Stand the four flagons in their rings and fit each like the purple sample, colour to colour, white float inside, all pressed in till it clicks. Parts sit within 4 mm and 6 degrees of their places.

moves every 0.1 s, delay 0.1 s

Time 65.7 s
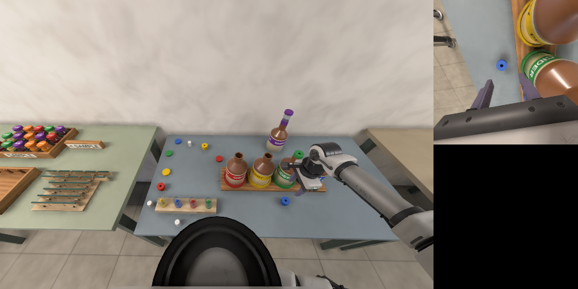C548 R580648318500600501495499600054e587566230 E500548

R499540495
R500529498e501520503
R500516500
hold
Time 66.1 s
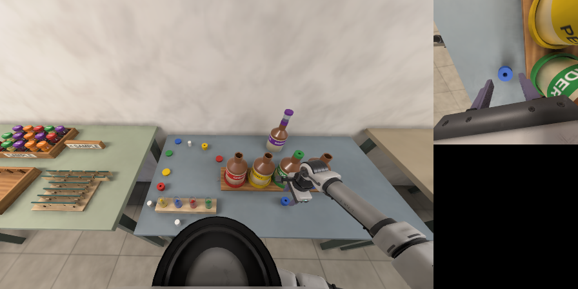C548 R580665316500600501495499600054e587576230 E500548

hold
hold
R501506499
R501513499
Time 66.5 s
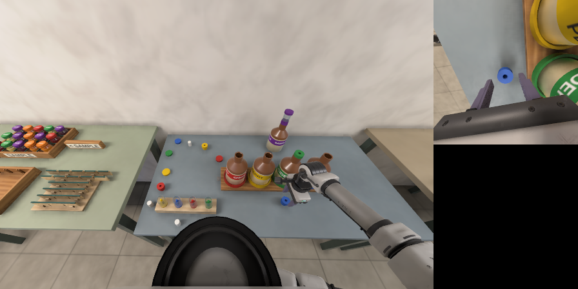C548 R580666316500600501495499600054e587577230 E500548

R500516500
R500514500
R500512500
R500509500
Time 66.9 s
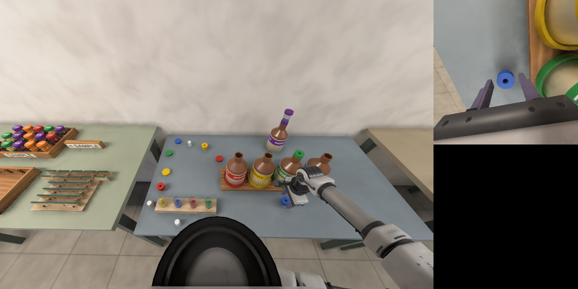C548 R580672315500600501495499600054e587580231 E500548

R500505500
R500502500
hold
R500500500500500500473
hold
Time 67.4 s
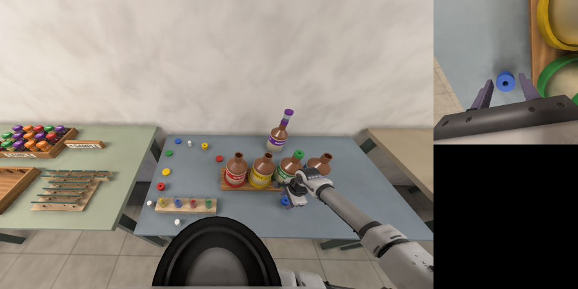C548 R580674316500600501495499600054e588581232 E500548

hold
hold
hold
hold
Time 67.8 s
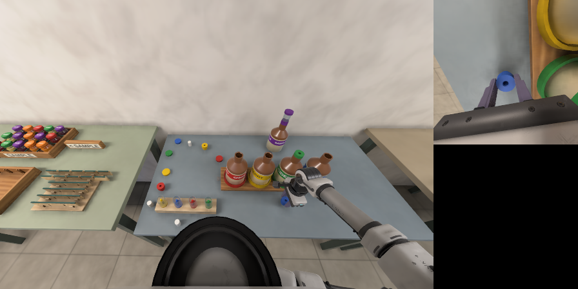C548 R580674316500600501495499600035e588581232 E500548

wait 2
R500488500
R500474500500500500490
R502461500
R504453502
